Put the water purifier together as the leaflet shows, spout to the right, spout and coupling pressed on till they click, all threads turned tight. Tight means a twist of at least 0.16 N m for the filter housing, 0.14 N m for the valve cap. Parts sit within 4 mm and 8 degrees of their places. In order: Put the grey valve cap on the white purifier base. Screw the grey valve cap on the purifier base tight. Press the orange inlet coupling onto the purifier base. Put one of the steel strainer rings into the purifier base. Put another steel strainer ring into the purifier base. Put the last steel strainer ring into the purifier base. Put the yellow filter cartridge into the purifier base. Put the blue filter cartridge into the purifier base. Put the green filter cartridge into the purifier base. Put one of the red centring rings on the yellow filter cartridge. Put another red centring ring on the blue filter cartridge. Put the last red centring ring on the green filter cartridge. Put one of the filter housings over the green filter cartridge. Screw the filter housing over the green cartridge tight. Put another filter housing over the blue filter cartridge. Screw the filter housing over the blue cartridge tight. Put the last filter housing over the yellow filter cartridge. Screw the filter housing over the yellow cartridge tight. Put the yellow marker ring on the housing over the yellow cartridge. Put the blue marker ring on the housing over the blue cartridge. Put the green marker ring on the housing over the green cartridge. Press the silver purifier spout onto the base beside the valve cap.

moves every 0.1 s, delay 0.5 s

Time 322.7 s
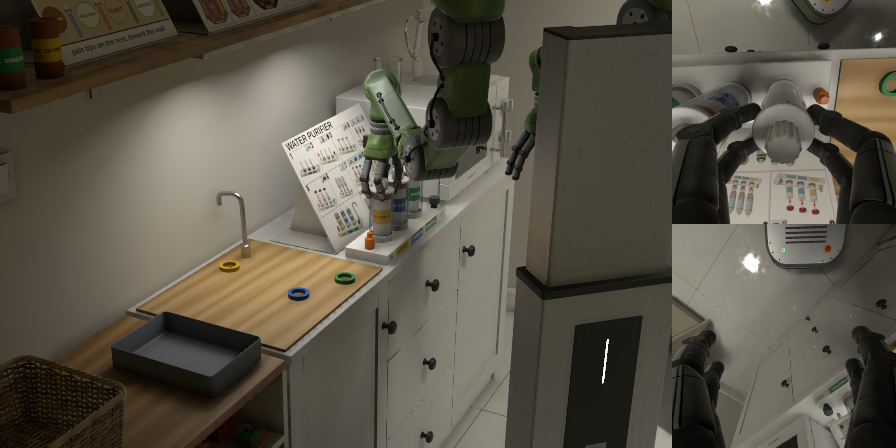C522 R622683769500600500404500471126t518426647i518574647m482574647r482426647e658648707 L530702784500600500433500425043t519529646i518470646m482471646r482529646e553656712

L500499498500551500500
L500499498500552501500
L500499498501552501500
L500499498501552500500
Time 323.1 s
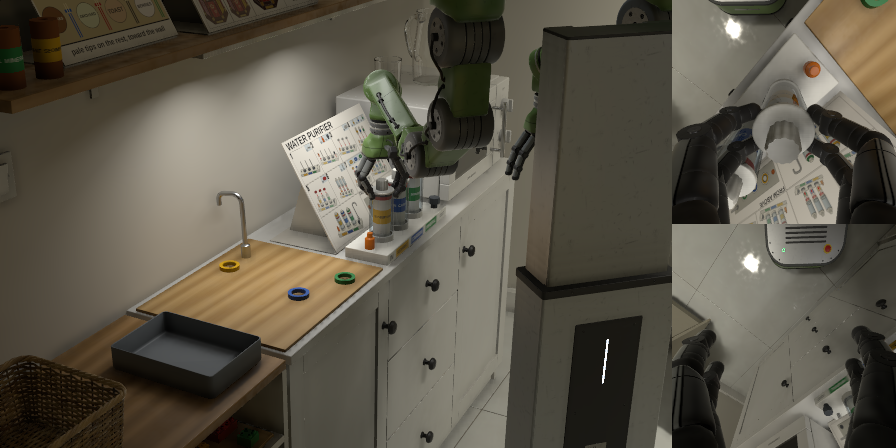C522 R622683769500600500404500471126t518426647i518574647m482574647r482426647e658648707 L530702784500600500400500503043t519529646i518470646m482471646r482529646e553654712

L500499498500551500500
L500499498500551500500
L500499498500551500500
L500499498500552500500
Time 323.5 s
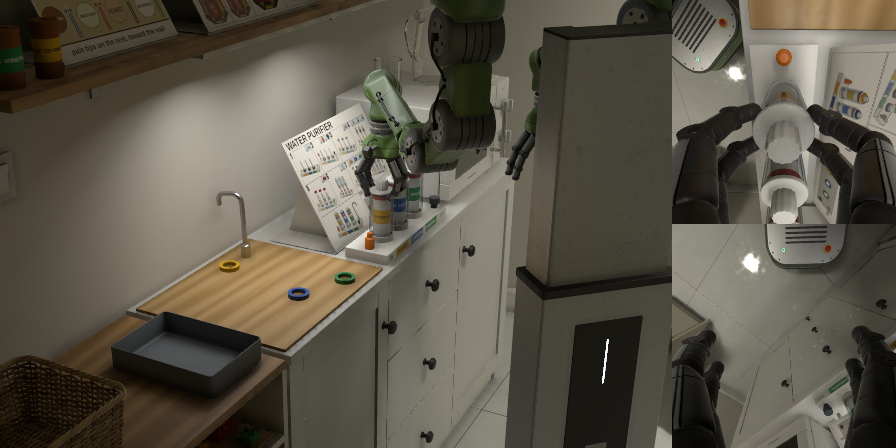C522 R622683769500600500404500471126t518426647i518574647m482574647r482426647e658648707 L530702784500600500424500564043t519529646i518470646m482471646r482529646e553652711

L500499498500552500500
L500499498500552500500
L500499498501551500500
L500499498501551500500
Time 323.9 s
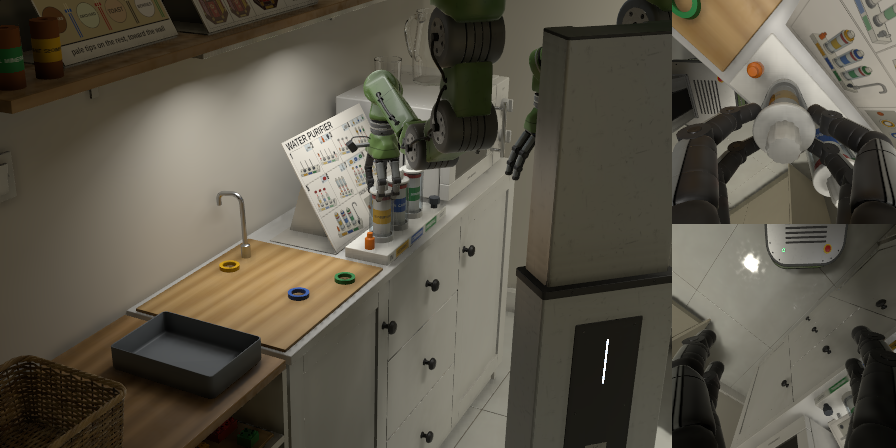C522 R622683769500600500404500471126t518426647i518574647m482574647r482426647e658648707 L530702784500600500499500600043t519530646i518470646m482471646r482529646e553649711

L500499499500550500500
L500499499500542500500i501519495m501518495
L500499499500532500500
L500499499500518500500
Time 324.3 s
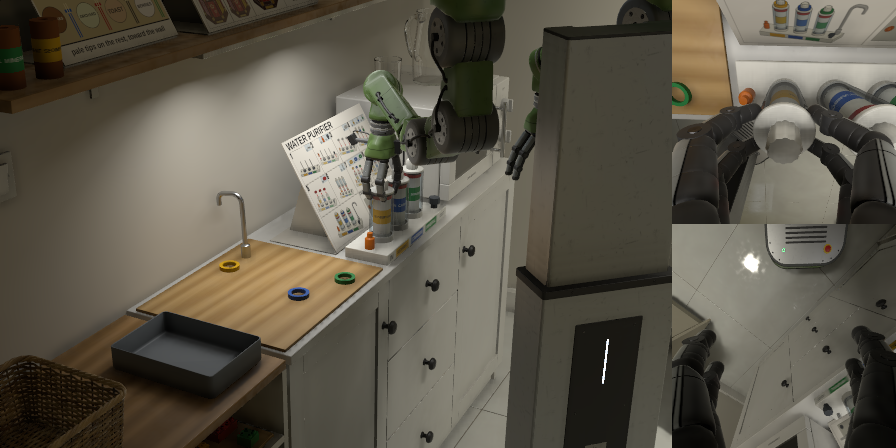C522 R622683769500600500404500471126t518426647i518574647m482574647r482426647e658648707 L530702784500600500562500578043t519530646i518470646m482471646r482529646e553647711

Le501489499
hold
Le500494499
hold
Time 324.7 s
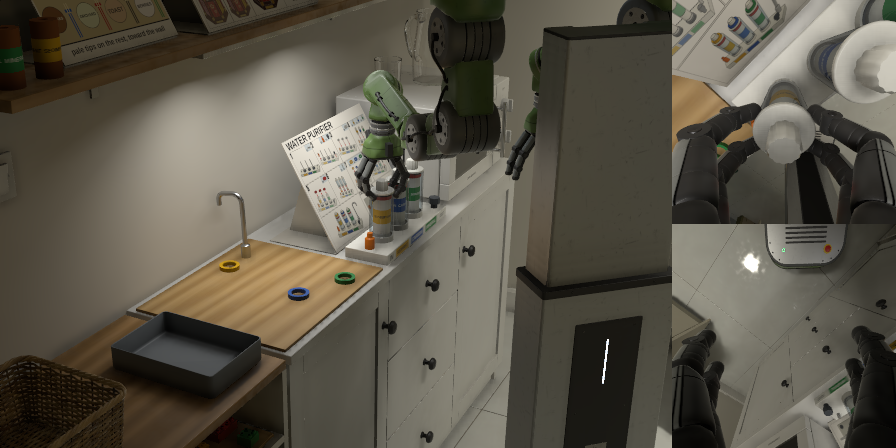C522 R622683769500600500404500471126t518426647i518574647m482574647r482426647e658648707 L530702784500600500597500524043t519530646i518470646m482471646r482529646e553645711

hold
L500499499500505500500
L500499499500509500500
hold
